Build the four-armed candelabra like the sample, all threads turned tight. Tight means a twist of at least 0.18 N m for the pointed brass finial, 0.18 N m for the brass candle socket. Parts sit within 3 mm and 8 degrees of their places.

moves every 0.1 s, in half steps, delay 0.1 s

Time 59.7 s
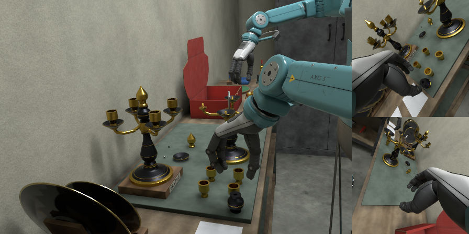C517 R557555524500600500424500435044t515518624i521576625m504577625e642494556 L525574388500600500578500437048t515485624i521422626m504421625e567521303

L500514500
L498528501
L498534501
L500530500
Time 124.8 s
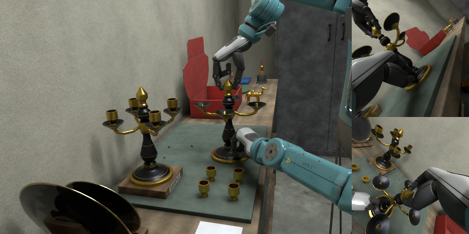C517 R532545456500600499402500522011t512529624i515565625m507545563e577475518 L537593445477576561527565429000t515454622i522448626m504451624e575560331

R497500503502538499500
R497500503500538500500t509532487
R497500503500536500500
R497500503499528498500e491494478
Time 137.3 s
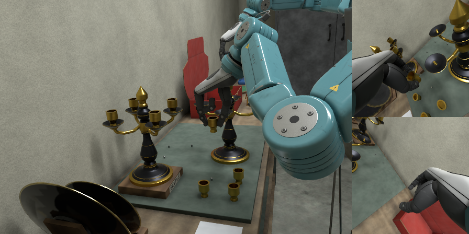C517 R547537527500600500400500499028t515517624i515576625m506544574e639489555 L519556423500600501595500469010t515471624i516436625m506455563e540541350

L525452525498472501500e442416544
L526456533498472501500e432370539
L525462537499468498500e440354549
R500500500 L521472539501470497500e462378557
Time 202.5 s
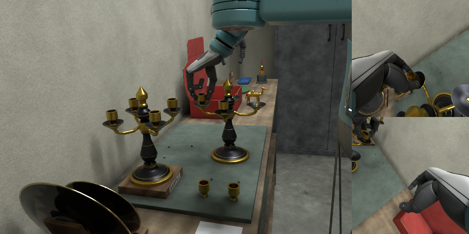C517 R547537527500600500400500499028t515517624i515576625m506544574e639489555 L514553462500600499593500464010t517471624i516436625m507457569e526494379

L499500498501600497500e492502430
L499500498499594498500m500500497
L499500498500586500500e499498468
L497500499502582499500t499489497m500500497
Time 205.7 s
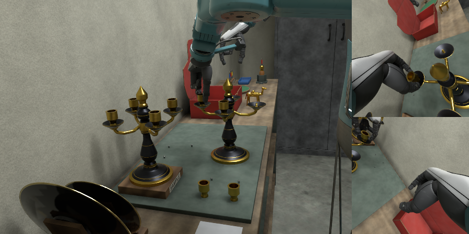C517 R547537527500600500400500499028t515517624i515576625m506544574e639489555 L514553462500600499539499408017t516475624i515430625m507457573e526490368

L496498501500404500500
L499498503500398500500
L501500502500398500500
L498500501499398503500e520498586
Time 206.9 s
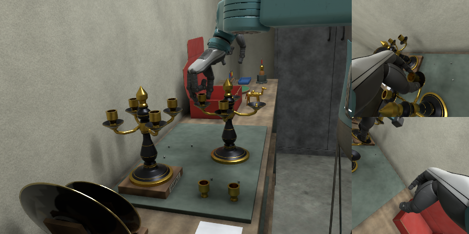C517 R547537527500600500400500499028t515517624i515576625m506544574e638489555 L514553462500600500582500558017t516475624i515430625m507457574e535497405

Lt499496500i500504500
L498500501
L498500501500502500500t500496500
Lt500501500i500504500
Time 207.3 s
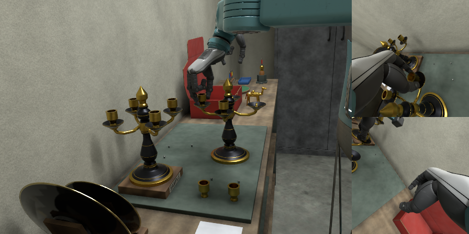C517 R547537527500600500400500499028t515517624i515576625m506544574e639489555 L514553462500600500582500557013t515473624i515433625m507457574e535497404

L499500498500528500500i500504500
L499500498500566500500t500498500i501500500
L500500500500592500500t501493499i501504499m500500499e468480427
L500500500500600500500t501488497i501509497m500500497
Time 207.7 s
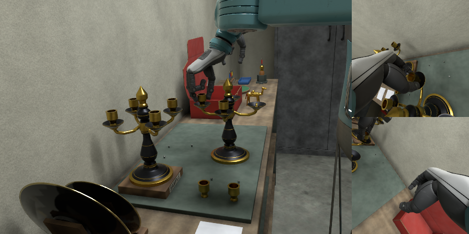C517 R547537527500600500400500499028t515517624i515576625m506544574e639489555 L513553462500600500598500520012t515473625i516435625m507457573e531494395

L500500500500602500500t501486496i502512496e473486412
L500500500501602497500i502511497m500500497
L500498500501600497500t500487497i502512497m500500497e484498414
L500498500502600499500t500488497m500500497
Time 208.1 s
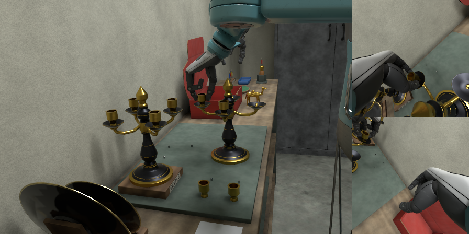C517 R547537527500600500400500499028t515517624i515576625m506544574e639489555 L514553462501600499590499456010t516471624i516435625m507457570e527493381

L500498500500598500500m500500497
L500500500502590499500e498498460
L500500500502584499500m500500497
L498498501502580499500
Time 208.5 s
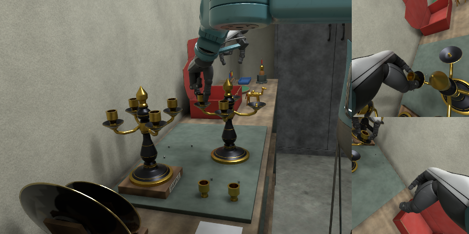C517 R547537527500600500400500499028t515517624i515576625m506544574e639489555 L514553462500600499535500406010t515470624i516435625m507457566e525493368

L498498501500580500500
L500500500500580500500t500489497m500499498e500532517
L500500500500582500500
L500500500500588500500
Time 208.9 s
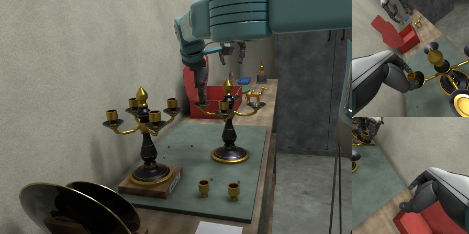C517 R547537527500600500400500499028t515517624i515576625m506544574e639489555 L514553462500600500485500401010t516471624i516435625m507456564e525498369

L499500498500594500500
L500500500500596500500
L500498500501584502500
L498500501499572503500
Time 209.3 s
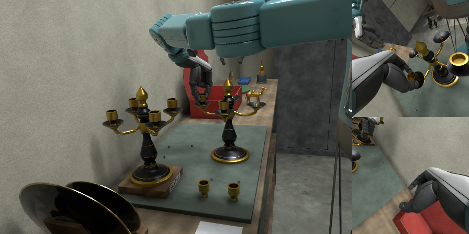C517 R547537527500600500400500499028t515517624i515576625m506544574e638489555 L514553462501600500422501437010t515471624i516435625m507456563e529505390

L497500499499560503500
L499498498498536501500
hold
L497498499499502503500
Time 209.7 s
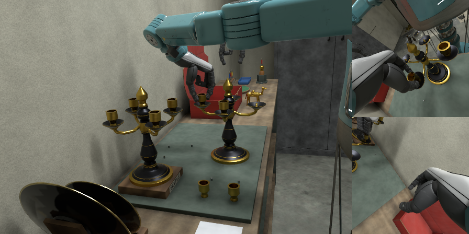C517 R547537527500600500400500499028t515517624i515576625m506544574e638489555 L514553462501600500408501461011t515471624i516435625m507456563e535503403

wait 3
Lm500499499
Lt500495499i500506499
Lt500501500i500500499m500501500
L499498498500498500500i500499500m500501501
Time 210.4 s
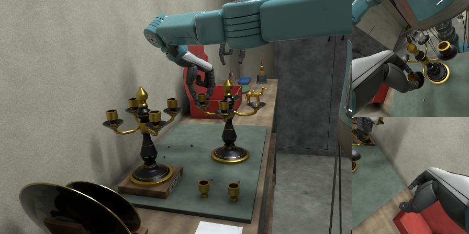C517 R547537527500600500400500499028t515517624i515576625m506544574e639489555 L514553462500600500408500461011t515471624i516435625m507455562e535503404

Lt500502500i500499500
L500500500500498500500t500502500i500499500
L500496500t500504500i501498500
L500478500t500509500i500491500m500501504
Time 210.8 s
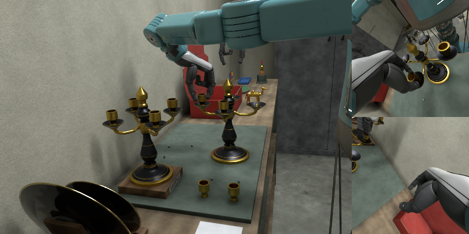C517 R547537527500600500400500499028t515517624i515576625m506544574e639489555 L513552462500600500408500460014t515473624i515432626m507456563e535503403

L500458494t500509500m500500506
L497454475500486500500i499495500m500500506e470474439
L493462453500470500500m499500506
L492490435499462498500m499500505
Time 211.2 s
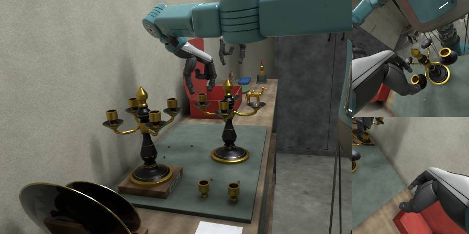C517 R547537528500600500400500499028t515517624i515576625m506544574e639489555 L513544459499600500411499454027t515482624i515424626m507456570e529498391

L491520426501462497500
L490538424502462499500
L490542424500462500500
L493542426499462498500e504516393
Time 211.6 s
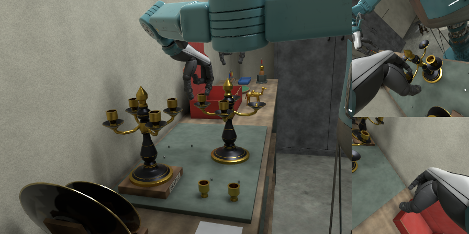C517 R547537527500600500400500499028t515517624i515576625m506544574e639489555 L511547445499600500425499433028t515483624i515424626m506456574e525502371

L493540427499462498500e514512396
L493540427500460500500e519512400
L495542425500462500500e525512404
L497542424500462500500
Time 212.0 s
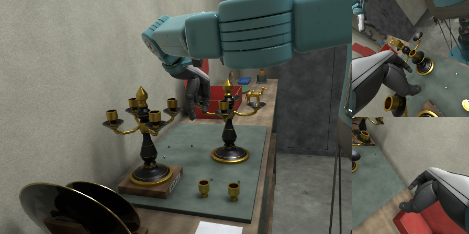C517 R547537527500600500400500499028t515517624i515576625m506544574e639489555 L509556430500600500448499415028t515483624i515424626m506456574e527505349

L497542426500462500500
L499546432500462500500
L501552435500462500500
L499558447500464500500
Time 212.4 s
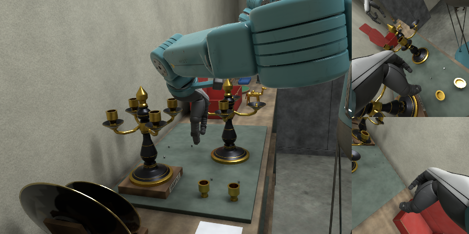C517 R547537527500600500400500499028t515517624i515576625m506544574e639489555 L509566414500600500474500403028t515483624i515424626m506456574e535508331

L499560460500466500500
L501556474500474500500
L501550485500484500500e509510490
L500540494500492500500e502508499
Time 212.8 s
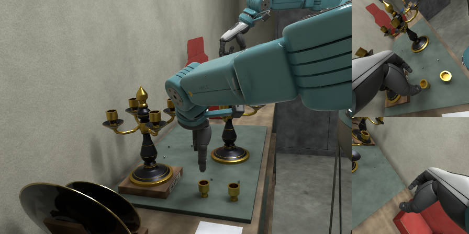C517 R547537527500600500400500499028t515517624i515576625m506544574e639489555 L509579405500600500499500400028t515483624i515424626m506456574e541512322

L499530498e500508504
L499518498
hold
hold
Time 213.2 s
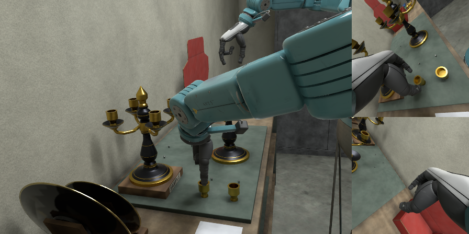C517 R547537527500600500400500499028t515517624i515576625m506544574e639489555 L509585404500600500502500400028t515483624i515424626m506456574e541513322

hold
L498512501
L498526501
L498530501
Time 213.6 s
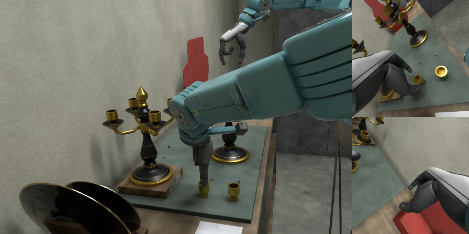C517 R547537527500600500400500499028t515517624i515576625m506544574e639489555 L509586404500600500501500400028t515483624i515424626m506456574e541514323

L498526501
L501522502
L500518500
hold
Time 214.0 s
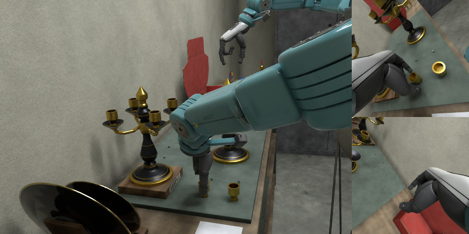C517 R547537527500600500400500499028t515517624i515576625m506544574e639489555 L508592404500600500501500400028t515483624i515424626m506456574e541517324

L500502500
hold
hold
Lt500497500i500504500
Lt500495500i500506500
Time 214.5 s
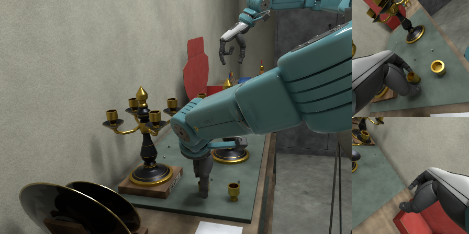C517 R547537527500600500400500499028t515517624i515576625m506544574e639489555 L508593404500600500501500400027t515482624i515424626m506456574e541517324

Lt500495500i500506500
Lt500496500i500506500
Lt500496500i500506500
Lt500496500i500506500
